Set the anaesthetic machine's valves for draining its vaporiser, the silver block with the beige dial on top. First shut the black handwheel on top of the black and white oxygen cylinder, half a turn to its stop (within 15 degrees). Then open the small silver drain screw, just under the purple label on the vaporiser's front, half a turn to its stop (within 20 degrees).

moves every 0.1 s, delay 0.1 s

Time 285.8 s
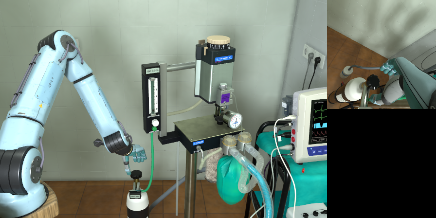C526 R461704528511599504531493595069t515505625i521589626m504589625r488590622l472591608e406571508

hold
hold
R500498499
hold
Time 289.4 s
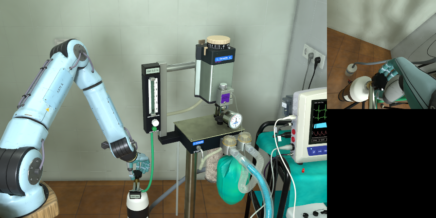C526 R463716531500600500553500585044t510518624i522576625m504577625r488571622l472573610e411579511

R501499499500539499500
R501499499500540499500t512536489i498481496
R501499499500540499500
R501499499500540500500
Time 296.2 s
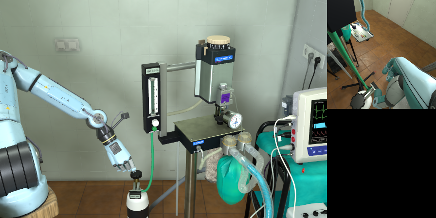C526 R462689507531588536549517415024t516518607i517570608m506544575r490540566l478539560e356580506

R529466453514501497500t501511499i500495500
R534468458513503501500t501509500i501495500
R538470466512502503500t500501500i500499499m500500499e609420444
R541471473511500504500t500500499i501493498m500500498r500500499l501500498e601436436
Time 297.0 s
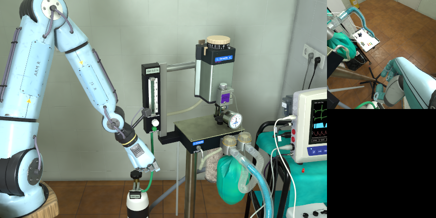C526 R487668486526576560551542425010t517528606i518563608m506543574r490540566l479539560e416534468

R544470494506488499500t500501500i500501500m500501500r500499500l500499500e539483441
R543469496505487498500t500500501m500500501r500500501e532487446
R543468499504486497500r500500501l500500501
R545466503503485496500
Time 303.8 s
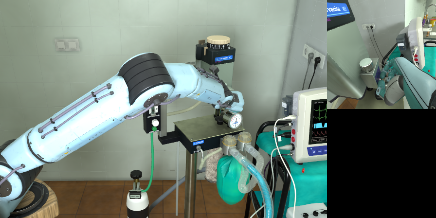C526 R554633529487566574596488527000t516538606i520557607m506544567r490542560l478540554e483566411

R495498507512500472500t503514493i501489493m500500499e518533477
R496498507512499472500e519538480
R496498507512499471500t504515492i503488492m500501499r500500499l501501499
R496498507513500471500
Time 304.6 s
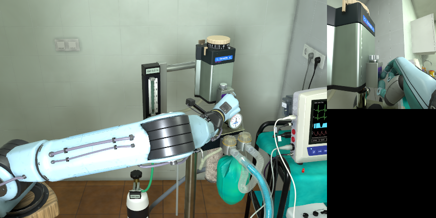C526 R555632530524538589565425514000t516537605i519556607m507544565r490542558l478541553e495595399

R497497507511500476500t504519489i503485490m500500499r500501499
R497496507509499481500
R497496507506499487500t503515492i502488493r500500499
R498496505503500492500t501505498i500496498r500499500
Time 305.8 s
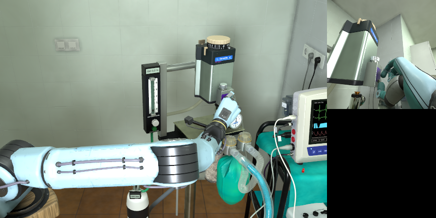C526 R556631529531523592547412507008t515530606i518562607m507544564r490543557l478541552e497606398

R499498498488500527500i500502501m500500506l500499504
R498498498485500533500t501501500m500500506r500498506l500499503
R498499499484500536500m500500506l501498503
R498499500483500537500r500500504l501498503
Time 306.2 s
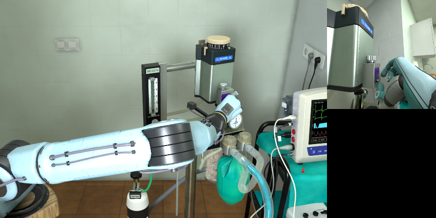C526 R556632528517546587575437518008t517530606i518564608m507544571r490540562l478540556e493589398

R498499500483500537500m500500503r500500502
R498497500483500537500r500500502
R498498500483500537500r500500502l500500501
R499497500483500537500
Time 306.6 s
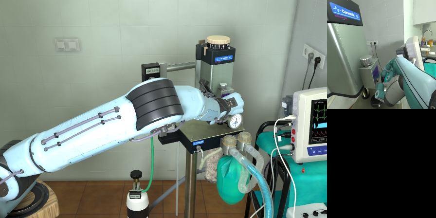C526 R555633527492564577594480527008t517531606i518564608m507544574r490540565l479538558e485570406

R499497500482500537500r500500501l500501501
R498497500482500537500m500500501
R498497500483500537500
R498498499483500536500
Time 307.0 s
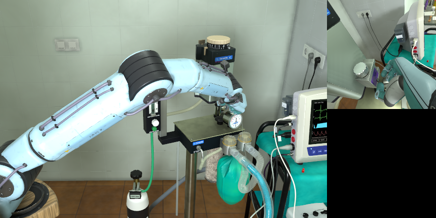C526 R554633527461566564592529525008t517531606i518564608m507544574r490540566l478539559e482564422

R498499499484499534500
R497499499487499528500
R497500499491499520500
R497500499494499511500i499500500
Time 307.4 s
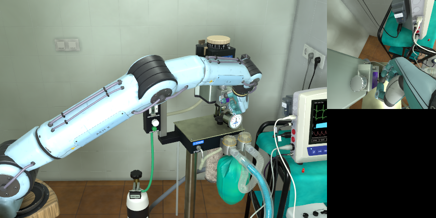C526 R553632527439557555576563519008t517531606i518564608m507544574r490540566l478539559e486574436

R498500499
hold
R499500499500500500500
hold
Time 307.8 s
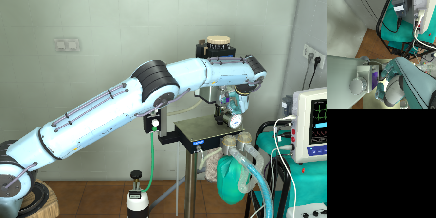C526 R553632526436556553573566517008t517531606i518564608m507544574r490540566l478539559e486576438

hold
hold
hold
hold
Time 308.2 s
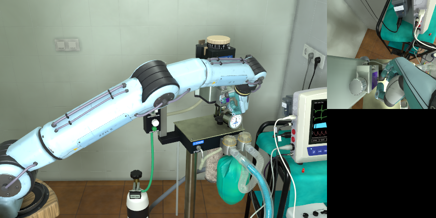C526 R553633527436556553573566518008t517531606i518564608m507544574r490540566l478539559e486576438

Ri500500501
hold
hold
hold
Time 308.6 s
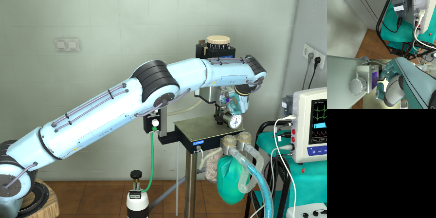C526 R553633526436556553573566518008t517531606i518563608m507544574r490540566l478539559e486576438

R498499502
R497499504
R496499506i499501499
R495499506t501502500i500497499
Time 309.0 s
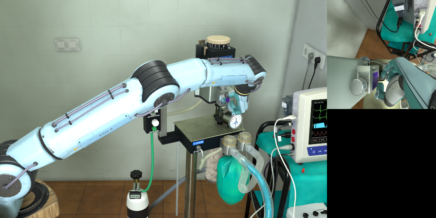C526 R553633527436556553573566517008t517531606i518564608m507544574r490540566l478539559e486576438

Rt501505500i501494500
Ri501495500
Ri501495500
Ri500495500
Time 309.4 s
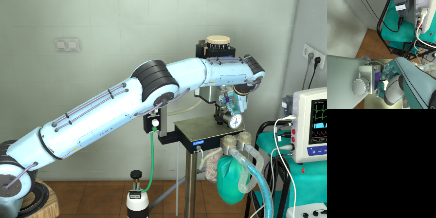C526 R552633528436556553573566517001t517535606i519558608m507544574r490540566l478539559e486576439

Rt500501500i500495500
Rt501502500i500500499
R497498502t500503500i500501499
Rt500503500
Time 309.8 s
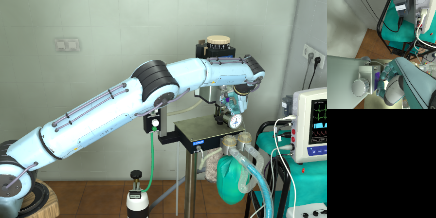C526 R552633528436556553573566517000t517537606i518557608m507544575r490540566l478539559e486576439

Rt500503500
Rt501499500
Rt501503498i501495498m500500499r500500499
Rm500500497r500500498l501500499
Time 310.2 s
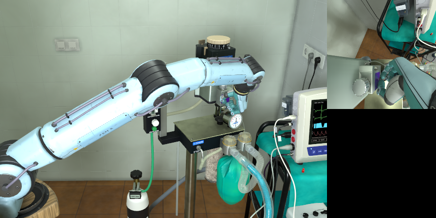C526 R552633528436556553573566517000t517538606i518557608m507544574r490540566l478539559e486576439

R497498503r500500497l501500498
R496498505t501504498m500500497
R495498506502500497500i501495498l500501498
R495498506503500493500t502505497i501494497m500500498r500501498
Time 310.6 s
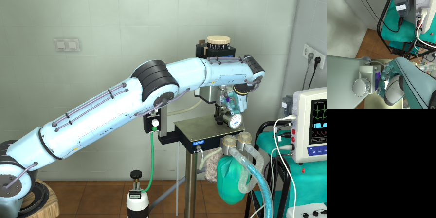C526 R552633528437556553573566517000t516538606i519557608m507544571r490540563l479539557e486576439

R495498506506500487500t502506497
R495498506509499480500e491474474
R495498506511499475500t502507497i501493497m500500499r500500499l500500499e490473469
R495498506512499472500
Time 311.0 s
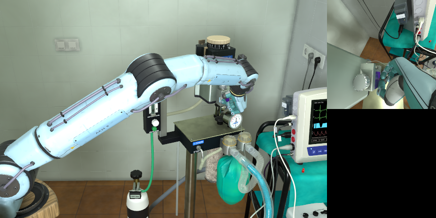C526 R553633529449563558585548522000t516538605i519556607m507544569r490541562l479540556e483568430

R495498506513500470500t503509496i502492496m500500498r500500499
R495498506513500470500
R494498506513500470500t503511495i502491495r500500499l500500499
R494498506513500470500
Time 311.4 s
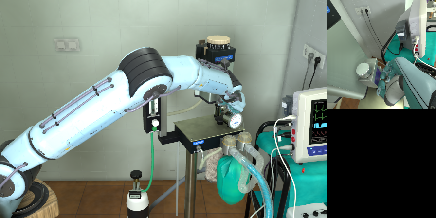C526 R554634529473568568596512527000t516537606i520556607m507544568r490541561l478540555e481563419

R494497506513499469500
R495497506513499470500t503512493i501490494m500500499r499501499l500501499
R495497507513499470500
R495497506514500470500t503513493i502488494m500500498r500501499
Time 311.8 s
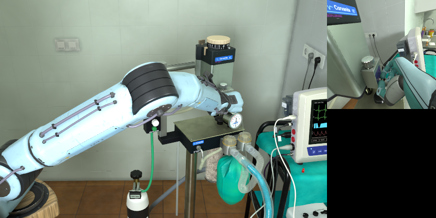C526 R554633529496563578593473526000t516537605i519556607m507544567r490542559l478541554e486571407

R495497506514500470500e519540483
R495497506514500470500t504515492i503488492r500500499l501500499e519544487
R495497506513500471500
R495496506512500473500t504516491i503487491r500500498
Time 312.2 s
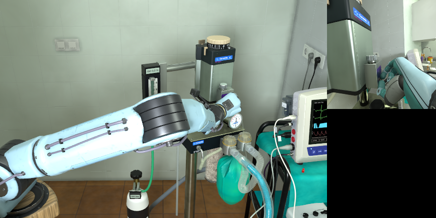C526 R555633530516548586577439519000t516537606i519556607m507544565r490542559l479541553e492585401

R495496506509500479500
R496496506507499485500t502513493i502489493m500500499
R497496505t501505498i501496498r500500501
R497495504t499500500i499500500m500500501
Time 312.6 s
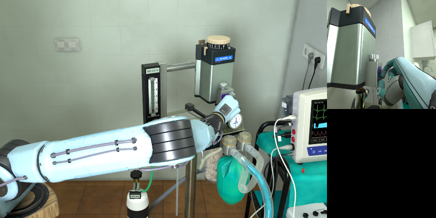C526 R556633529525537590564424513000t518536606i522556608m507544565r490542558l479541553e495595399

R496495502501500498500t499500500m500500501
R498496499t501499500i499502500
R500497496t501499500
R501498494499500500500t501497499i499505500
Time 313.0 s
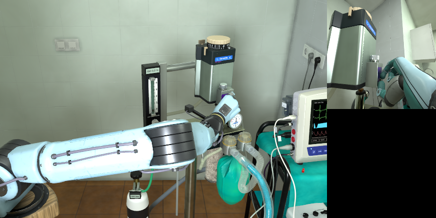C526 R555632529525535590563423513001t516535606i519557607m507544566r490542559l479541553e495596399

R502498494t500494500i498506500m500500502r500500502l500499502
R500498497t501496501m500499505r500498503l500498503
Rt501498501m500500506r500497504l501498503
Rm499500505r500498503l501498503
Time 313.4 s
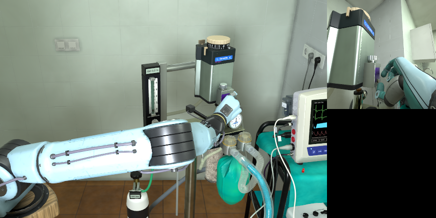C526 R556632528525536590563423514008t517530606i518563607m507543570r490540562l479539555e495595398

Rm499500504r500500502l500500502
Rr500500502l500500502
Rr500500502
Rr500500502l500500502
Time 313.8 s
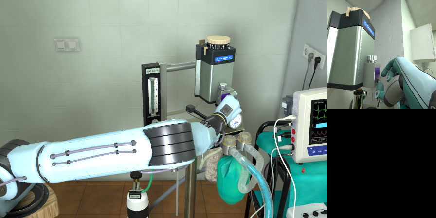C526 R556632528525536590563423514008t517531606i518564607m506543574r490539564l479538558e495595398

Rr500501501
R498498501r500501501
hold
hold
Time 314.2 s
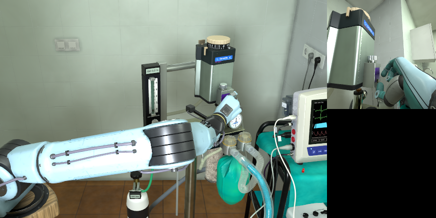C526 R556632528525536590563423514008t517531606i518564607m506543574r490540566l478539559e495595398

hold
R500499496500500501500t500498500i500502500
R502498490499500503500t500494500i500505500
R506496480497500506500t499491500i499508500
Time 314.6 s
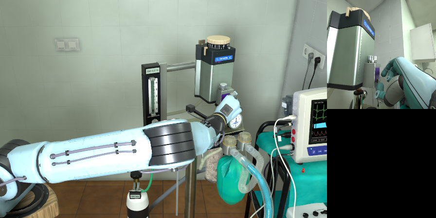C526 R556632527524537590564424514011t517528606i518566607m506543574r490540566l478539559e494594397

R509494470495500510500t499490501i498510500
R510491461493500515500t498491501i499509500
R510488457492500520500i499506500
R508486459491500521500
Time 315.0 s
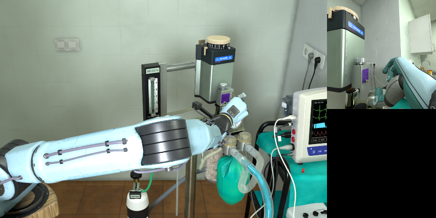C526 R560630515518546587575437518028t515517607i516577608m506543574r490540566l478539559e489586388

R506487464491500520500t501499500
R504489473493500515500
R502492482495500510500
R500495491497500506500
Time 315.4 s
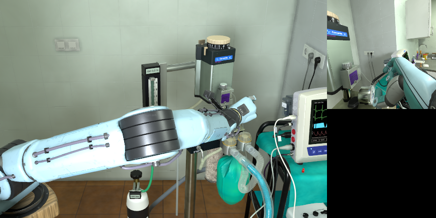C526 R561627504507556583586455523029t516516607i516578607m506543574r490540566l478539559e484579381

hold
hold
hold
hold
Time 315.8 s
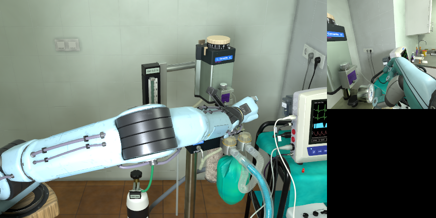C526 R561626503506557582588458523029t516516607i516578607m506543574r490540566l478539559e483578381

hold
hold
hold
hold
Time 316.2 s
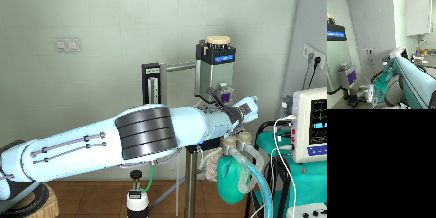C526 R561626503506557582587458523029t516516607i516578607m506543574r490540566l478539559e483578381

hold
hold
hold
hold
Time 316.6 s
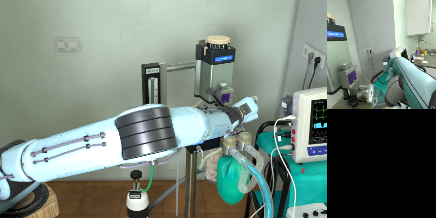C526 R561626503506557582587458523029t516516607i516578607m506543574r490540566l478539559e483578381

hold
hold
hold
hold
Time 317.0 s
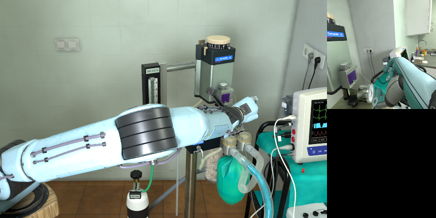C526 R561626503506557582587458523029t516516607i516578607m506543574r490540566l478539559e483578381

done
